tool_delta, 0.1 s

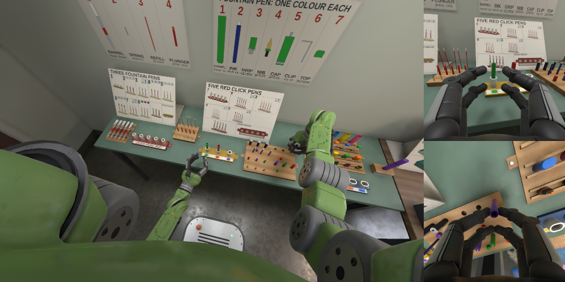R 451 767 413, 0 100 1, 84 0 -54, 8, tips 18 -12 146, 18 12 146, -18 6 144, -18 -6 144. L -59 755 353, 37 2 93, 93 0 -37, 26, tips 18 21 147, 18 -21 147, -18 -21 147, -18 21 147. Base. Camera 833, 0 86 52, 100 0 0

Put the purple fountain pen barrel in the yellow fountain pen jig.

R500500495500500500492t500506497i500490496m500496499r500504499 L500500500500500500501t500501500i500500500m500500500r500500500 B500500500
